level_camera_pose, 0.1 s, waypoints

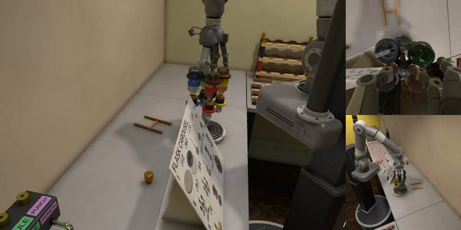R 161 350 1066, 2 100 2, 58 -3 82, 25, tips 0 -26 175, 30 94 176, 0 23 178, -30 95 176. Base. Camera 660, 2 47 88, 100 -3 0
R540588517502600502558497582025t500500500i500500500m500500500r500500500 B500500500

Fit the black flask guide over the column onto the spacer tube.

R540588517502600502542497591011t500524491m500463482 B499500500
